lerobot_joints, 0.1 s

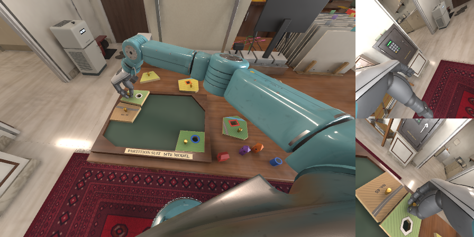R joints 96 6 -78 56 81 -60 -13, 665 30 56, 0 -6 -100, 50 86 -5, 3, tips 15 37 124, 24 53 125, 6 57 125. L joints 119 145 -35 119 105 -113 13, 95 539 309, 0 0 -100, -78 -63 0, 96, tips 15 12 123, 21 -106 124, 4 -106 125. Torso joints 154. Base. Head -22 54. Camera 207 -27 434, 54 -22 -81, -37 -93 0
{"right_j1.pos": 96.4, "right_j2.pos": 6.2, "right_j3.pos": -77.6, "right_j4.pos": 56.0, "right_j5.pos": 81.5, "right_j6.pos": -60.1, "right_j7.pos": -13.5, "right_grip.pos": 3, "right_thumb_x.pos": 15.1, "right_thumb_y.pos": 36.9, "right_thumb_z.pos": 124.0, "right_index_x.pos": 24.0, "right_index_y.pos": 53.4, "right_index_z.pos": 124.8, "right_middle_x.pos": 6.2, "right_middle_y.pos": 56.8, "right_middle_z.pos": 124.8, "left_j1.pos": 119.2, "left_j2.pos": 145.2, "left_j3.pos": -34.9, "left_j4.pos": 118.8, "left_j5.pos": 104.5, "left_j6.pos": -113.2, "left_j7.pos": 13.0, "left_grip.pos": 100, "left_thumb_x.pos": 15.2, "left_thumb_y.pos": 12.0, "left_thumb_z.pos": 123.1, "left_index_x.pos": 21.2, "left_index_y.pos": -105.7, "left_index_z.pos": 124.2, "left_middle_x.pos": 4.1, "left_middle_y.pos": -106.2, "left_middle_z.pos": 125.3, "t1.pos": 154.1, "forward.pos": 0.0, "left.pos": 0.0, "turn_left.pos": 0.0, "pan.pos": -21.9, "tilt.pos": 54.5}

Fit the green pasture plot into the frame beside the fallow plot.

{"right_j1.pos": 96.0, "right_j2.pos": 6.1, "right_j3.pos": -77.7, "right_j4.pos": 55.8, "right_j5.pos": 81.2, "right_j6.pos": -59.7, "right_j7.pos": -13.6, "right_grip.pos": 0, "right_thumb_x.pos": 14.4, "right_thumb_y.pos": 48.8, "right_thumb_z.pos": 120.0, "right_index_x.pos": 23.2, "right_index_y.pos": 51.1, "right_index_z.pos": 123.9, "right_middle_x.pos": 5.8, "right_middle_y.pos": 49.0, "right_middle_z.pos": 121.0, "left_j1.pos": 119.2, "left_j2.pos": 145.2, "left_j3.pos": -34.9, "left_j4.pos": 118.8, "left_j5.pos": 104.5, "left_j6.pos": -113.2, "left_j7.pos": 13.0, "left_grip.pos": 100, "left_thumb_x.pos": 15.2, "left_thumb_y.pos": 12.0, "left_thumb_z.pos": 123.1, "left_index_x.pos": 21.2, "left_index_y.pos": -105.7, "left_index_z.pos": 124.2, "left_middle_x.pos": 4.1, "left_middle_y.pos": -106.2, "left_middle_z.pos": 125.3, "t1.pos": 154.1, "forward.pos": 0.0, "left.pos": 0.0, "turn_left.pos": 0.0, "pan.pos": -22.0, "tilt.pos": 54.4}
